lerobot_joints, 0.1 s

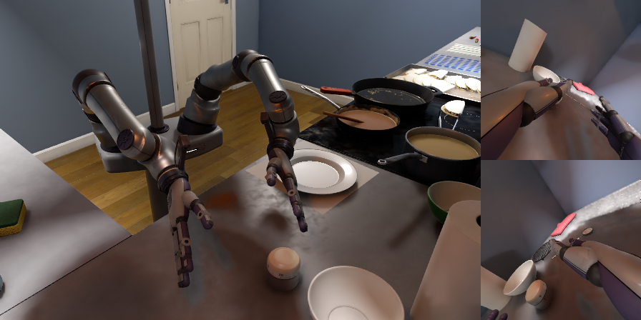R joints -5 56 52 117 -9 -52, 836 -107 81, 67 65 -36, 66 -74 -13, 55, tips 76 96 95, 34 162 102, 6 173 107, -23 163 102. L joints -11 59 47 53 24 -3, 778 -16 86, 18 -91 -38, -98 -19 -1, 55, tips 76 -96 96, 34 -161 102, 5 -173 107, -23 -163 102. Camera 1311 -328 564, -76 40 -52, 47 88 0
{"right_j1.pos": -4.8, "right_j2.pos": 56.3, "right_j3.pos": 51.5, "right_j4.pos": 116.6, "right_j5.pos": -8.7, "right_j6.pos": -52.4, "right_grip.pos": 52, "right_thumb_x.pos": 75.7, "right_thumb_y.pos": 96.3, "right_thumb_z.pos": 95.4, "right_index_x.pos": 33.9, "right_index_y.pos": 161.7, "right_index_z.pos": 101.6, "right_middle_x.pos": 5.5, "right_middle_y.pos": 173.1, "right_middle_z.pos": 107.0, "right_ring_x.pos": -22.6, "right_ring_y.pos": 163.4, "right_ring_z.pos": 102.3, "left_j1.pos": -10.6, "left_j2.pos": 59.4, "left_j3.pos": 46.8, "left_j4.pos": 52.9, "left_j5.pos": 24.1, "left_j6.pos": -3.5, "left_grip.pos": 52, "left_thumb_x.pos": 75.7, "left_thumb_y.pos": -96.3, "left_thumb_z.pos": 95.5, "left_index_x.pos": 33.8, "left_index_y.pos": -161.5, "left_index_z.pos": 102.0, "left_middle_x.pos": 5.5, "left_middle_y.pos": -173.2, "left_middle_z.pos": 107.0, "left_ring_x.pos": -22.6, "left_ring_y.pos": -163.5, "left_ring_z.pos": 102.1}

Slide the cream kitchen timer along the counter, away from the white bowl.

{"right_j1.pos": -5.3, "right_j2.pos": 54.9, "right_j3.pos": 56.2, "right_j4.pos": 112.2, "right_j5.pos": -2.3, "right_j6.pos": -47.9, "right_grip.pos": 52, "right_thumb_x.pos": 75.6, "right_thumb_y.pos": 96.4, "right_thumb_z.pos": 95.7, "right_index_x.pos": 34.0, "right_index_y.pos": 161.9, "right_index_z.pos": 101.5, "right_middle_x.pos": 5.5, "right_middle_y.pos": 173.6, "right_middle_z.pos": 107.0, "right_ring_x.pos": -23.0, "right_ring_y.pos": 163.5, "right_ring_z.pos": 102.2, "left_j1.pos": -10.3, "left_j2.pos": 58.6, "left_j3.pos": 49.0, "left_j4.pos": 54.9, "left_j5.pos": 24.0, "left_j6.pos": -0.8, "left_grip.pos": 52, "left_thumb_x.pos": 75.5, "left_thumb_y.pos": -96.5, "left_thumb_z.pos": 95.4, "left_index_x.pos": 34.0, "left_index_y.pos": -161.1, "left_index_z.pos": 102.2, "left_middle_x.pos": 5.5, "left_middle_y.pos": -173.5, "left_middle_z.pos": 106.9, "left_ring_x.pos": -23.1, "left_ring_y.pos": -163.4, "left_ring_z.pos": 102.2}
